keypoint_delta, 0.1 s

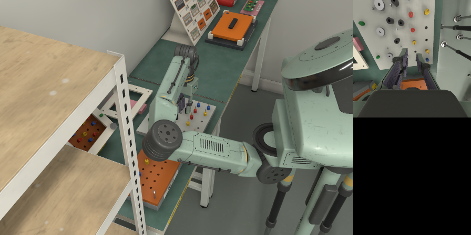R 26 989 1047, 0 100 0, 85 0 -52, 21. Base. Camera 1094, 0 71 71, 100 0 0

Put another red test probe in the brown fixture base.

R523510534501500501499500499 B500500500
